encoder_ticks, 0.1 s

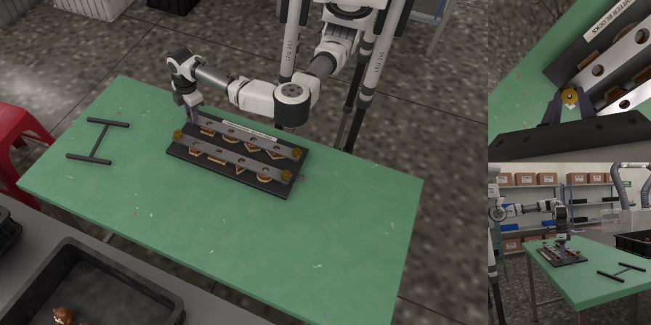R joints 13 95 95 108 -95 -84 102, 430 -436 63, -1 2 -100, 67 74 1, 28. Torso joints 614. Base. Camera 1264 -103 1023, -57 -11 -81, -19 98 0
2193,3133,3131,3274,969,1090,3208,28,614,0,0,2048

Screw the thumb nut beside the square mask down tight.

2194,3124,3125,3272,974,1082,3401,0,614,0,0,2048
